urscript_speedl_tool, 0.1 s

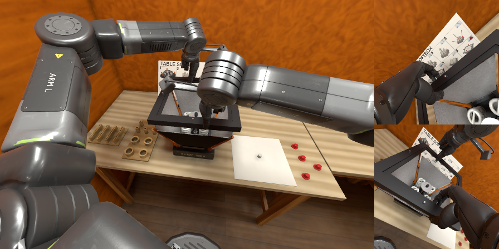R 56 318 332, 0 100 0, 14 0 99, 30, tips 15 24 124, 23 69 125, 7 69 125, -10 43 56, -22 42 51. L 12 318 600, -17 99 3, -15 0 -99, 30, tips 15 -23 124, 24 -68 125, 7 -68 125, -10 -43 56, -22 -42 51. Base. Head 30 43. Camera 1395, -1 71 70, 100 2 0

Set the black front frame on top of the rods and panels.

speedl(in_tool([0.016, -0.015, 0.052, 0.00, 0.00, 0.00]), a=5) # right
rq_move(215) # right
set_thumb([0.000, 0.000, 0.000]) # right
set_index([0.000, 0.000, 0.000]) # right
set_middle([0.000, 0.000, 0.000]) # right
set_ring([0.000, 0.000, 0.000]) # right
set_little([0.000, 0.000, 0.000]) # right
speedl(in_tool([0.014, 0.015, 0.056, 0.00, 0.00, 0.00]), a=5) # left
rq_move(216) # left
set_thumb([0.000, 0.000, 0.000]) # left
set_index([0.000, 0.000, 0.000]) # left
set_middle([0.000, 0.000, 0.000]) # left
set_ring([0.000, 0.000, 0.000]) # left
set_little([0.000, 0.000, 0.000]) # left
set_base([0.000, 0.000, 0.00])
set_head([0.00, 0.00])
